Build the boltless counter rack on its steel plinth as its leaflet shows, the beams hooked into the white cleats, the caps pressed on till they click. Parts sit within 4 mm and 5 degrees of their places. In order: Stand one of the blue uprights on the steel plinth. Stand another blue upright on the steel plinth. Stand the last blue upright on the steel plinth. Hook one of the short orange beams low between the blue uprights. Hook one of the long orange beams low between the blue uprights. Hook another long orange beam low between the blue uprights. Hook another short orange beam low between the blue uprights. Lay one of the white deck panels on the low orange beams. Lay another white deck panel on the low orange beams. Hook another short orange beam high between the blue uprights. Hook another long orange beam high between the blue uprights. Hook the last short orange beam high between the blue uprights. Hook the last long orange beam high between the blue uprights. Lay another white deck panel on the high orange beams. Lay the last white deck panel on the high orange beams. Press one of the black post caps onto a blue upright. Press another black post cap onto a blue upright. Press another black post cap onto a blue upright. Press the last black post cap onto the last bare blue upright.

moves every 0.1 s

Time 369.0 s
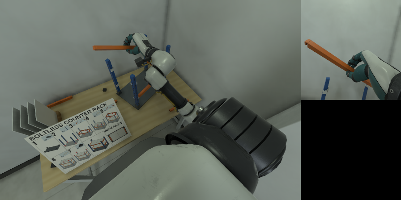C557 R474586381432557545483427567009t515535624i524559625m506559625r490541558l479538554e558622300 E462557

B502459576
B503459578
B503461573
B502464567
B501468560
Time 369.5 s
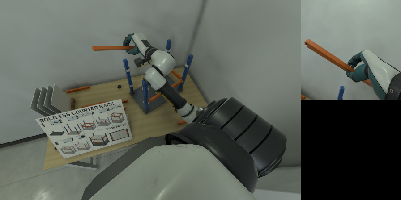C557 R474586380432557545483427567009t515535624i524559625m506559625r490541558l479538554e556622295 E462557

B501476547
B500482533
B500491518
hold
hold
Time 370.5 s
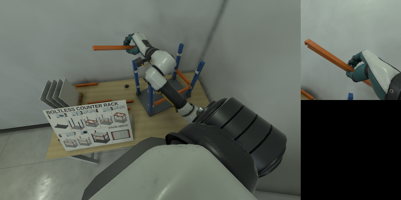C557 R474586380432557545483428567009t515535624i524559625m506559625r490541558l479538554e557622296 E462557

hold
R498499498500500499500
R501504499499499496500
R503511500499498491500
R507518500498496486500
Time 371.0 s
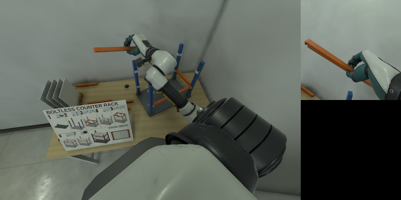C557 R475588380434561544479429567009t515535624i524559625m506559625r490541558l479538554e560621297 E462557

R509523500497495483500
R513527503497496481500
R516530506497498480500
R520533510497500479500
R524534513497502479500
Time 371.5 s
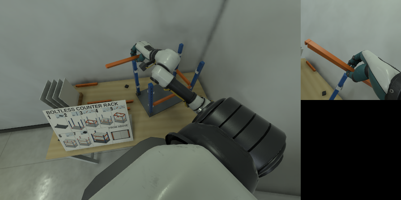C557 R482603382454581538456443569009t515535624i524559625m506559625r490541558l479538554e570614301 E462557

R529534517497504479500
R533535518497505479500
R537534519497506479500
R539533518497507480500
R541530517497507480500
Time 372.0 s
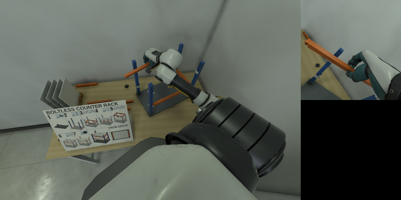C557 R500621391487593535446464576009t515535624i524559625m506559625r490541558l479538554e575609303 E462557

R542529515497507480500
R544527514497506480500
R544528514496507481500
R542532516494507482500
R534536517492508485500
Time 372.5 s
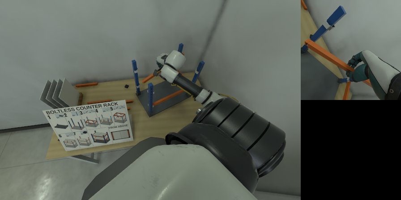C557 R523636399521594528447487583009t515536624i524559625m506559625r490541558l479538554e576607304 E462557

R510536516492506493500
R486533513492504501500
R473525508494502504500
R476516504496501504500
R485507501
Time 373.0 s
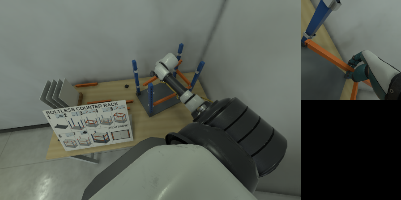C557 R521651404525596515452499588009t515536624i524559625m506559625r490541558l479538554e559616306 E462557

hold
R498498499
R499498499
hold
hold
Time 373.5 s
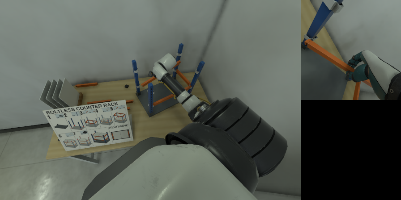C557 R519652404524596515452498588009t515536624i524559625m506559625r490541558l479538554e556617306 E462557

hold
R496498506
R492498513499499500500
R488498519
R487499520499500501500
R490504516498500503500
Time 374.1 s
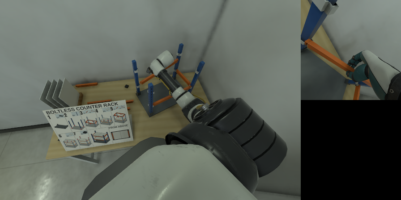C557 R515652410523596514451499587009t515536624i524559625m506559625r490541558l479538554e548616311 E462557

R495508511497500506500
R500514504495500510500
R502515502495500512500
R503515500495500511500
R502512499496500508500
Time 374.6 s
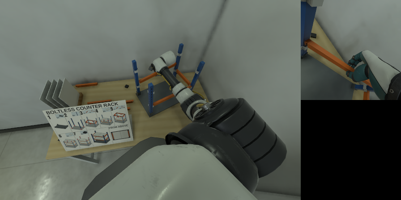C557 R514659414511599507451499587009t515536624i524559625m506559625r490541558l479538554e548614314 E462557

R501509499497500505500
R500506499499500503500
R499505498499500502500
R498503497
R498503498499500502500
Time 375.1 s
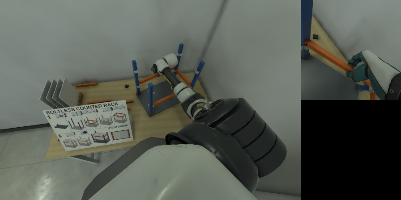C557 R514664413503600503451499587009t515536624i524559625m506559625r490541558l479538554e549613315 E462557

R499502499499500502500
R501501499499500502500
R501500499
R501500499
hold
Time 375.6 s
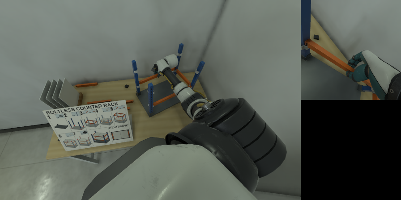C557 R514665413501600501451499587009t515536624i524559625m506559625r490541558l479538554e549613315 E462557

R500498499500500501500
hold
hold
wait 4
R500497498
hold
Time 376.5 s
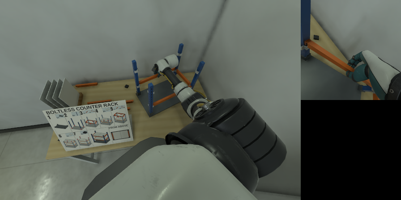C557 R514666414500600501451499587009t515536624i524559625m506559625r490541558l479538554e549613315 E462557

hold
hold
R500499499
R500501499
R500504499
R500505498
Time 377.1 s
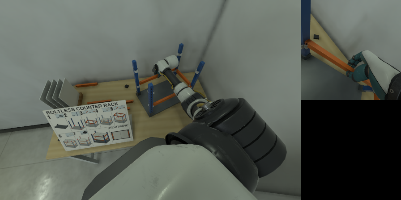C557 R515667414500600501451499587009t515536624i524559625m506559625r490541558l479538554e549613315 E462557

R500506498500500499500
R500506498
R500504499
R500500499500500500500
R500499499
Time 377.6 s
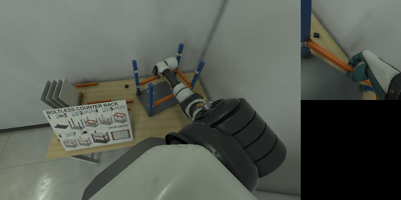C557 R515670414501600501451499587009t515535624i524559625m506559625r490541558l479538554e547613315 E462557

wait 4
Rt501510497i499495498m500495498
Rt501500500i500499500m500499500
Rt500498500i500502500m500502500
Rt500496500i500504500m500504500
Rt500491500i500510500m500509500r500500502l500500501
Rm500508500r500500503l500500503
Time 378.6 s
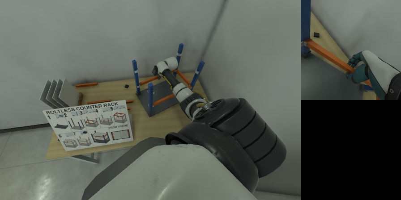C557 R515670414501600501451500587023t515528625i524566625m506566626r491541559l479538555e547613315 E462557

Rt500495500i500505500m500505500r500500504
Ri499500500r499500504l500500503
Rl500501503
Rm501500500r500500502l500500502
R499492498r500500502l500500501
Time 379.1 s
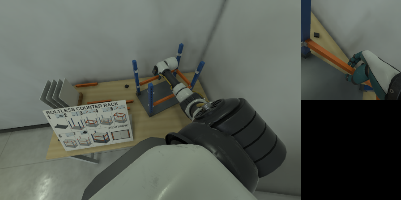C557 R515670414501600501451500587028t515525625i523568625m506569626r490541564l479539559e547613315 E462557

R499481498
R500473499
R501473499
R500480498
R500488499
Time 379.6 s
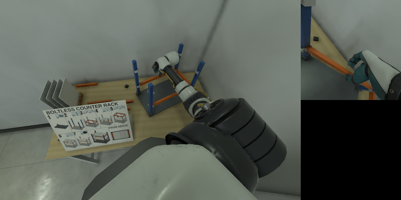C557 R515660413501600501451499587028t515525625i523568625m507569626r490541565l478539559e551612316 E462557

R499494499
R499497499r500500501
hold
hold
R500498499
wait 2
R503494504504501501500t500504499i500499500m500498499
R507489510509502501500t500510498i500496499m499495498r500500498l500501499
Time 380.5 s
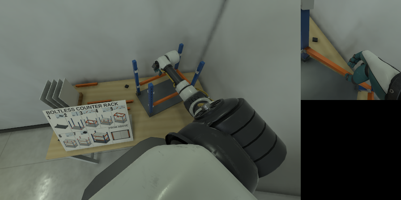C557 R515659415500600504452497588025t515527624i523568625m507568625r490541566l478539559e551612316 E462557

R511482516514503501500t500504499i500499499m500498499r500499500l500501500
R512477518517503502500t501509498i500496499m500496499r500500498l501501499
R511473519519502502500t500499500i500500501m500501500r500500501l501500501
R509470518520501503500t500506499i500497500m500498500r500500498l501500499
R507467515520500503500t499493502i500501501m500502502r500500501l500499501
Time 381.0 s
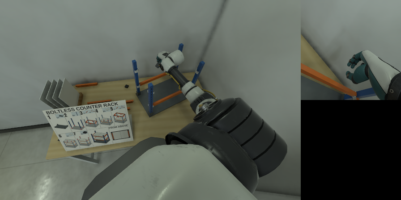C557 R520647425497595532456470584014t515535623i523564625m506564624r490540565l479539559e558611314 E462557

R505466512520498504500m500501501l500500501
R501464509520496504500
R498463506520495504500
R494462502519493504500
R492464498518492504500
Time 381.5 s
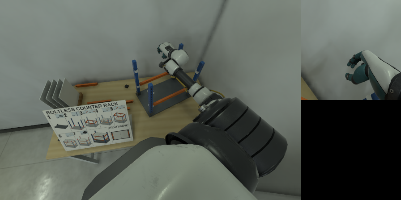C557 R519630430487579560452443567023t515528625i523565626m506566625r490540566l479539560e566609311 E462557

R490466494517491504500
R489470492514490504500
R490477491511492503500
R493483493508494502500
R495492494504496501500
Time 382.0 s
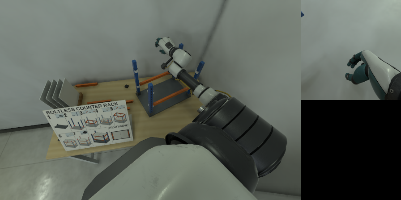C557 R515619428476566571448429549023t515528625i523565626m506566625r490540566l479539560e572607310 E462557

R497495497
hold
hold
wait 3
R499497497501499501500
R495491493503496501500
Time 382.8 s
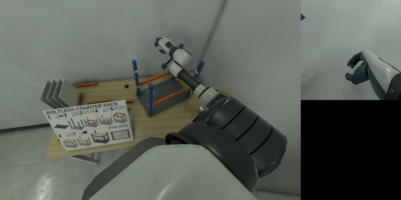C557 R514618427474565571448428546023t515528625i523565626m506566625r490540566l479539560e572606309 E462557

R488483486507491502500
R481474477511485503500
R477471469513481503500
R478473467512481503500
R483480472509485503500
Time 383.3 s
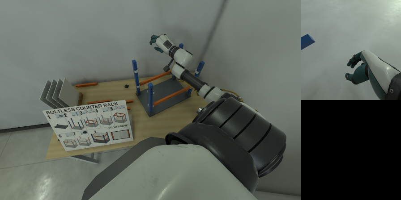C557 R505607417455552573443421521023t515528625i523565626m506566625r490540566l479539560e578603308 E462557

R490489483
R496495493502497501500
R499498498500499500500
hold
hold
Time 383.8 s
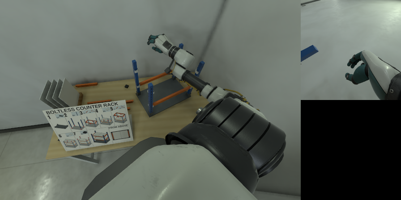C557 R503604413449548571443419514023t515528625i523565626m506566625r490540566l479539560e580602307 E462557

R495495491502496500500
R490492481503491500500
R485489470505486501500
R483489464505482501500
R483489459505480501500
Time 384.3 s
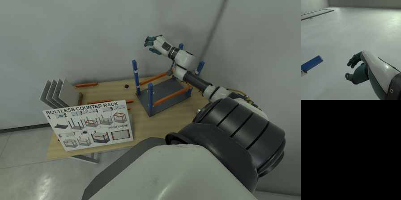C557 R498601404437544565443418500023t515528625i523565626m506566625r490540566l479539560e583600307 E462557

R483492456504479500500
R485494453503478499500
R487496452503477498500
R490498451502477498500
R492499452501478498500
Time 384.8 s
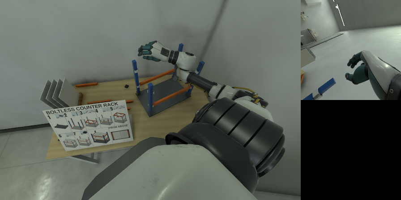C557 R491599383420542544445419478023t515528625i523565626m506566625r490540566l479539560e588595306 E462557

R494501452500478497500
R496502452499478496500
R499504451498478496500
R502504452498478495500
R505505453498479495500
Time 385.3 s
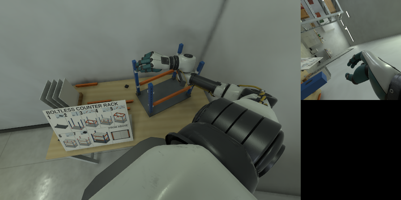C557 R489601359412546513453422460023t515528625i523565626m506566625r490540566l479539560e591591305 E462557

R507506454498479494500
R511509455498479493500
R513512457499479492500
R516517460500480490500
R519522462502481489500
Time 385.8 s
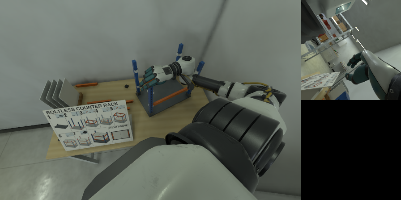C557 R495607335420557481460426445023t515528625i523565626m506566625r490540566l479539560e594587305 E462557

R522528467504482488500
R524534472507483488500
R526541480510486487500
R527545486513488487500
R529549493515489487500
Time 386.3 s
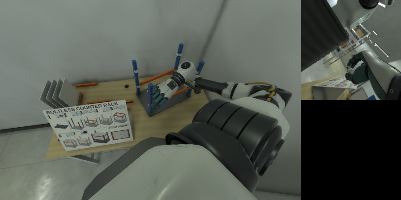C557 R508625322440575472463442427023t515528625i523565626m506566625r490540566l479539560e596585304 E462557

R529550498516490488500
R530550501516491489500
R533549501516490489500
R535546501515489489500
R538544500514488489500
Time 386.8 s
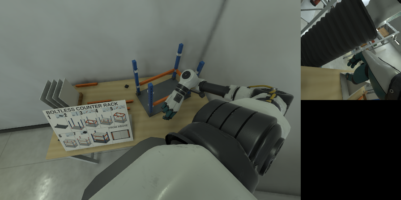C557 R524650323458590485469470410023t515528625i523565626m506566625r490540566l479539560e597586302 E462557

R541542500513487488500
R543540499512487488500
R545537499510486488500
R548535498509485488500
R549531498508485488500
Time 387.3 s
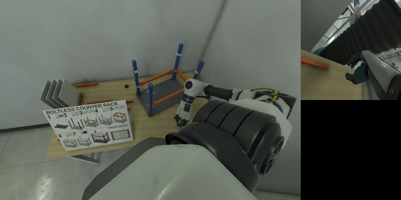C557 R547670323478597495487492401023t515528625i523565626m506566625r490540566l479539560e598586299 E462557

R550529497507485487500
R549524496505485488500
R546520496503485489500
R537514496501488491500
R526509497501491493500
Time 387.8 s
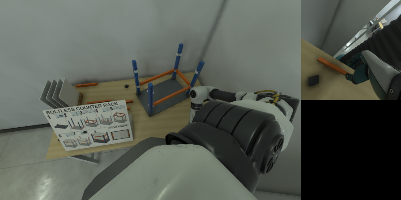C557 R570682321496600500510500401023t515528625i523565626m506566625r490540566l479539560e599586297 E462557

R514504498
R506500499500498497500
hold
hold
R498499500
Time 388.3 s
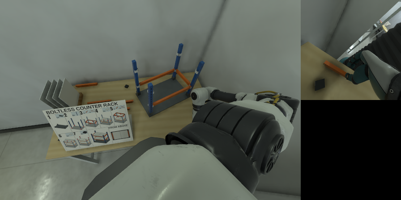C557 R575684321500600500515500401023t515528625i523565626m506566625r490540566l479539560e599586297 E462557

hold
hold
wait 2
R499498501
R498499502
hold
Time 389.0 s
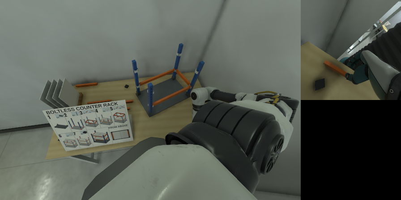C557 R574684321500600500515500401023t515528625i523565626m506566625r490540566l479539560e599587297 E462557

hold
R499498500
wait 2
R499507500
R499516500501500500500
R498521499
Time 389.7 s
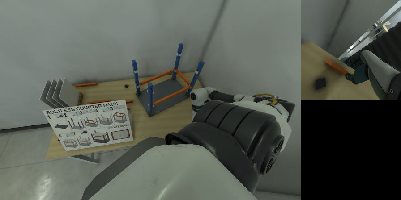C557 R574687322500600500515500401023t515528625i523565626m506566625r490540566l479539560e597590296 E462557

R498520499
R498517500
R498514500
R499511500
R499509500500500500500
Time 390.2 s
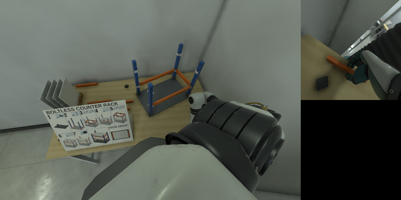C557 R574695321500600500515500401023t515528625i523565626m506566625r490540566l479539560e593598293 E462557

R499505500
R499502500
R499500500
hold
hold
